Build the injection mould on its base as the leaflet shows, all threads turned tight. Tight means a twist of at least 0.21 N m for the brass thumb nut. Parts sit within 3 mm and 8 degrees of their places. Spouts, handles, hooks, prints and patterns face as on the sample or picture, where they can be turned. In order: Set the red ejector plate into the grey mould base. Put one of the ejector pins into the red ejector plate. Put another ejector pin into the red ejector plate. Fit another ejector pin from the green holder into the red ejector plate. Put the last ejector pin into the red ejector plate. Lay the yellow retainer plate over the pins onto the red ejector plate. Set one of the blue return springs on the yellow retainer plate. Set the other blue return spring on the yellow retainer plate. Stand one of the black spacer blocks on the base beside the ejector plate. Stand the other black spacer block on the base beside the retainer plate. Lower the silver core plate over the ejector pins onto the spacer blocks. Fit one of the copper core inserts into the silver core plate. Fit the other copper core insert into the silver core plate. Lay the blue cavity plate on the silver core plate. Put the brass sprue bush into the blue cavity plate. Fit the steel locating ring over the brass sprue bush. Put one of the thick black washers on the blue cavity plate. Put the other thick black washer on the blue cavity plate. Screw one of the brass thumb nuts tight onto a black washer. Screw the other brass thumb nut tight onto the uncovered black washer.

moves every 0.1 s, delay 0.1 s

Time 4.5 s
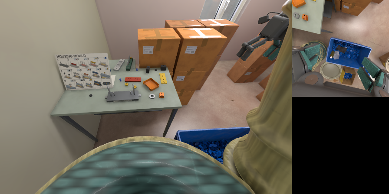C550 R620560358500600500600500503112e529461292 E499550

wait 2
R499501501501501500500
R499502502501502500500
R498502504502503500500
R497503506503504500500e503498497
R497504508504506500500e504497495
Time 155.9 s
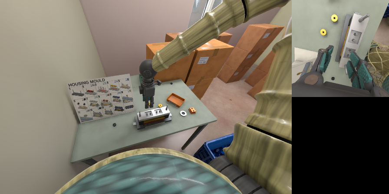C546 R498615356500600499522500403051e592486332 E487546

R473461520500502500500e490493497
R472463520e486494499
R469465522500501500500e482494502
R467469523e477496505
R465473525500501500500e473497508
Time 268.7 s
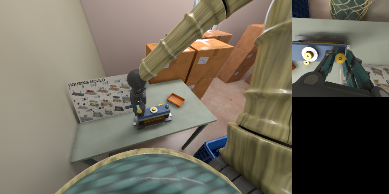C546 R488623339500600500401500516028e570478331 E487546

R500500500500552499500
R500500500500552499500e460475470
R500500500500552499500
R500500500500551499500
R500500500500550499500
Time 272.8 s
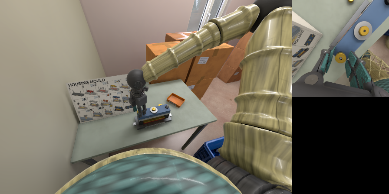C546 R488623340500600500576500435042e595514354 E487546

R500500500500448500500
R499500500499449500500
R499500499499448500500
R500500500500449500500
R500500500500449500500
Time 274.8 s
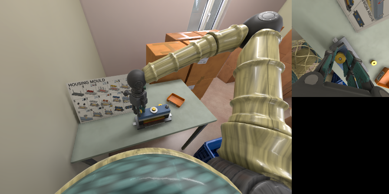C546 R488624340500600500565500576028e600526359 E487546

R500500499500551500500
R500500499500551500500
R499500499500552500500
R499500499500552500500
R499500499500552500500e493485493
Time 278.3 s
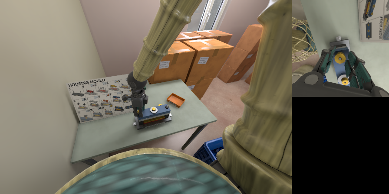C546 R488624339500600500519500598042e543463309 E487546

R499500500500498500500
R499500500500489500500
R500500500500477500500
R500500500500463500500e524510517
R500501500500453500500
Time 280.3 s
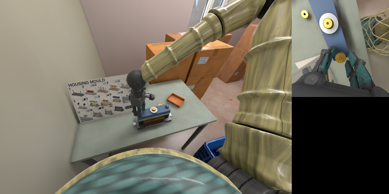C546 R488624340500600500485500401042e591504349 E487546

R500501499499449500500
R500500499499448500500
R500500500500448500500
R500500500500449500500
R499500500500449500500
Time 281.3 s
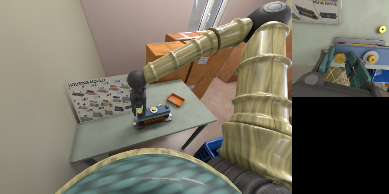C546 R488624340499600500597500525042e599523358 E487546

R500500499500450500500
R500500500500460500500
R499500500500472500500
R499500500500485500500
R500500500500495500500
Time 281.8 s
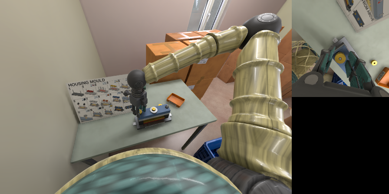C546 R488624340499600500557501582042e600528359 E487546

hold
R500500500500500500477
hold
hold
hold
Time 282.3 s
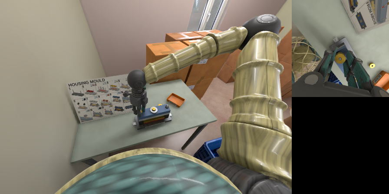C546 R488624340499600500553501585028e601528359 E487546

R500500500500502499500
R500500500500510499500
R500500500500520500500
R500500500500533500500
R500500500500543500500
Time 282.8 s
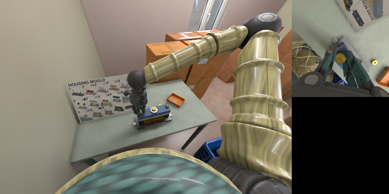C546 R488624340499600500571501571027e600526359 E487546

R500500499500546500500e496489496
R500500499500547499500
R499500499500547499500
R499500499500547499500
R499500499500547499500
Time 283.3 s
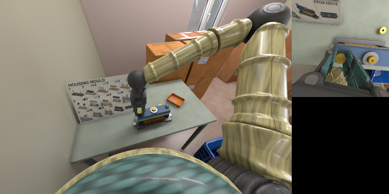C546 R488624340499600500600501490027e597519356 E487546

R499500499500547499500e493487495
R499500499500547499500
R499500499500548499500
R498500499500547499500
R498500499500547500500
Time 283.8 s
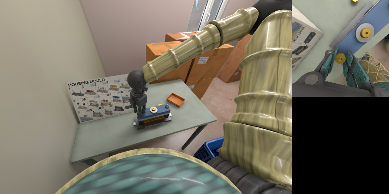C546 R488624340499600500561501421027e595512353 E487546

R498500500500547500500
R498500500500545500500
R498500500500538500500
R498500500500526500500
R498500500500514500500
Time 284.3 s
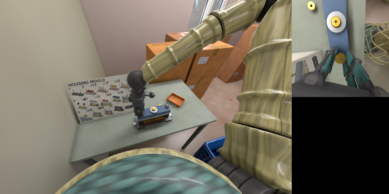C546 R488624340500600500482500402027e590503349 E487546

hold
hold
R498499501500510500500
R498499501500521500500
R498500501500533500500
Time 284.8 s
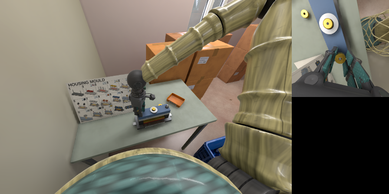C546 R488624339500600500464500407027e588500347 E487546

R498500501500542500500
R498500501500546500500
R498500501500547500500
R499500501500547500500
R499500501501548500500
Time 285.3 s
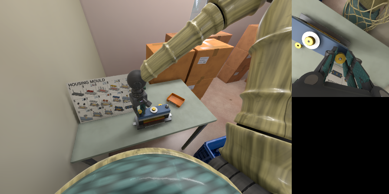C546 R488624339500600500409500458027e581491341 E487546

R499499501501548500500
R499499501501547500500
R500499501501547499500
R500499501500548499500
R500499501500548499500
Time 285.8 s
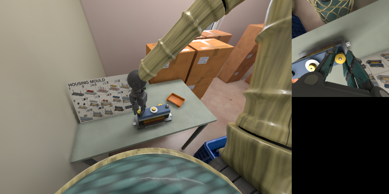C546 R488624339499600499416500554027e566475328 E487546

R501499500501547499500
R501499500501547499500
R501499500500546499500
R501499500500538499500
R501499500500526499500
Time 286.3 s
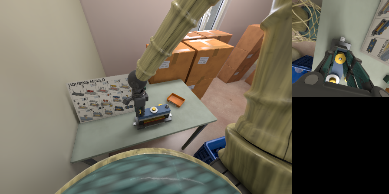C546 R488624340499600500488500599027e550466315 E487546

R501499499500514499500
hold
hold
R501499499500499499515
hold
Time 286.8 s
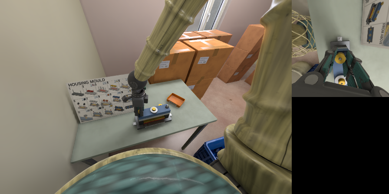C546 R488624339499600500506500600027e547465312 E487546

hold
hold
R499500500500498499500
R499500500500489499500
R500500500500477500500
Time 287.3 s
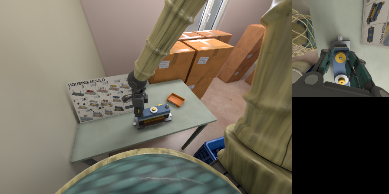C546 R488624339500600500503500600042e548465313 E487546

R500501500500464500500
R500501500500454500500
R500500500499449500500
R500500500499448500500
R500500501500449500500
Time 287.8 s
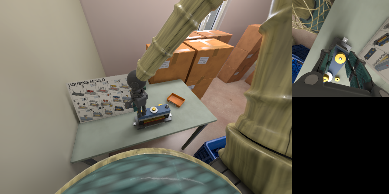C546 R488624339500600499431501572042e565475327 E487546

R499500500500449500500
R499500499500449500500
R500500500500449501500
R500500500499449500500
R500500500499449500500
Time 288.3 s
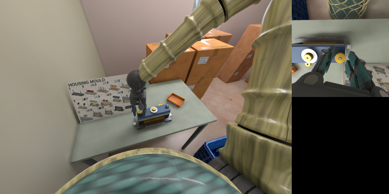C546 R488624340500600500402500483042e581490340 E487546

R499501500500449500500
R499500500500449500500
R500500499500449500500
R500500500500448500500
R500500500500449500500
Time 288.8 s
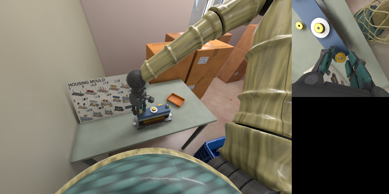C546 R488624340500600500451500413042e588500347 E487546

R499500500499449500500
R499501500499449500500
R500500500500448500500
R500500499500449500500
R500500499500448500500
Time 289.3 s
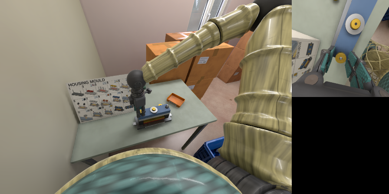C546 R488624340500600500554500416042e595513353 E487546

R499500500500448500500
R499500500499449500500
R500500500500450500500
R500500500500449500500
R500500500500448500500
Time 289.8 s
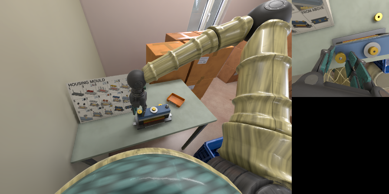C546 R488624340500600500599501488042e598520356 E487546

R499500500500448500500
R499500500500449500500
R500500499500450500500e504514505
R500500500500460500500
R500501500500471500500
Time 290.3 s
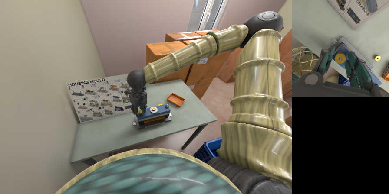C546 R488624340499600500566500575042e600527359 E487546

R499500500500484500500
hold
hold
R500500500500501500477
hold
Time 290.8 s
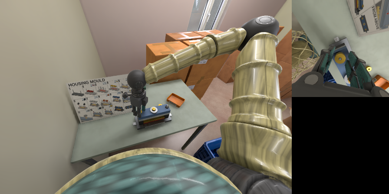C546 R488624340499600500543500590042e601529360 E487546

hold
hold
R500500500500501500500
R500500500500510500500
R500500500500521500500
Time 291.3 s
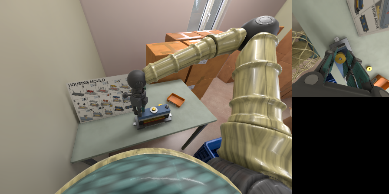C546 R488624340499600500543501590027e601529360 E487546

R500500500500533499500e497495499
R500500500500542499500
R500500500500546500500
R499500499500547500500
R499500499500547499500
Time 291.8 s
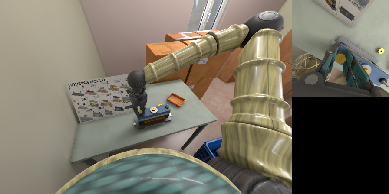C546 R488624340499600500593501537027e599524358 E487546

R499500499500547499500
R499500499500547500500
R499500499500547500500
R499500499500547500500e493487495
R499500499500548500500
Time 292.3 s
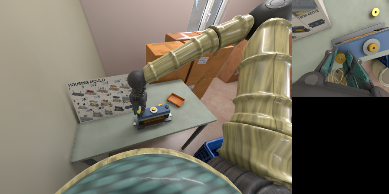C546 R488624340499600500588501452027e596516355 E487546

R498500499500549500500
R498500500500550500500
R499500500499551500500
R500500500500549501500
R500499500500541500500
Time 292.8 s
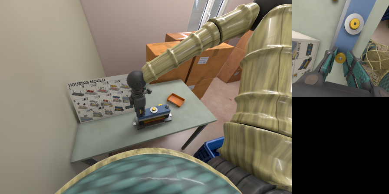C546 R488624340500600500527500404028e593509352 E487546

R500499500500532499500
R499499500501519500500
R500499500501507500500
hold
hold
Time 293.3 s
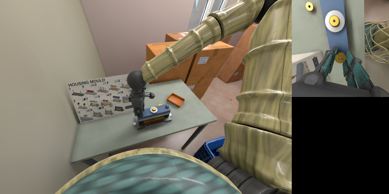C546 R488624340500600500484500401027e590504349 E487546

R500499500500502500517
hold
hold
hold
R499498500
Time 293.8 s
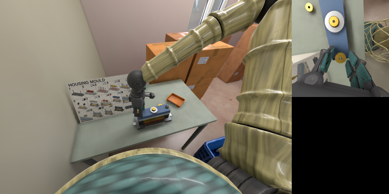C546 R488624340500600500482500402044e590504349 E487546

R500495500500499500500
R502491501500497500506
R505487503500494500500
R508486505500490500500
R510488507500486500500
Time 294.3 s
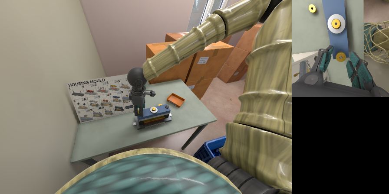C546 R489620340500600500487500401050e594504348 E487546

R512492510500484500500
R514496511500483500500
R515498512500483500500
R515499512500482499500
R514501512500482499500
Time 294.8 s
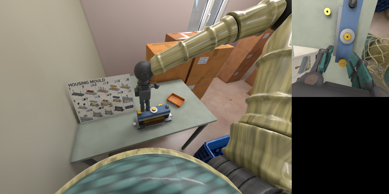C546 R496616346499600500517500401050e606509345 E487546

R514502513500482500500e520517499
R514503513500482500500e520517499
R514503513500483500500e517514498
R512502513501483500500e515513497
R512502513501482499500
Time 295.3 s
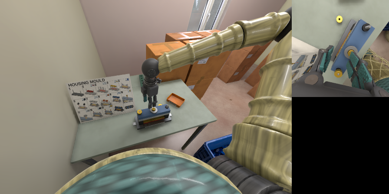C546 R504617353499600500549500413050e616517344 E487546

R512504513500482499500
R511504513500482500500
R511504512500482500500
R510505512500482500500
R509507511500483500500
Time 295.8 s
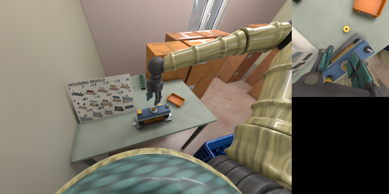C546 R511619360500600500576500435050e624524343 E487546

R509508510500483500500
R509508510500483500500
R508509509501483500500
R508510509501482500500
R508511509500482500500
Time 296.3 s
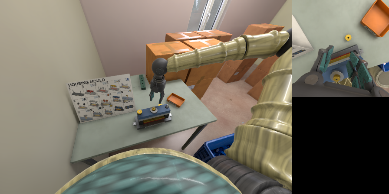C546 R516624367499600500594501467050e629531343 E487546

R508512508500483500500
R508512507500483500500
R507512507500482500500
R507512508501482500500
R507513507501483500500
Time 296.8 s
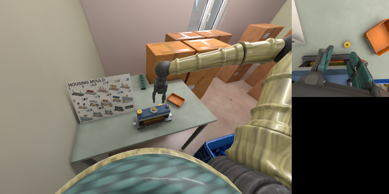C546 R520630371499600500600501498050e632536343 E487546

R507514506500482499500
R506513506500482499500
R506512506500483500500
R506512505500484500500e504512501
R505512504500484500500
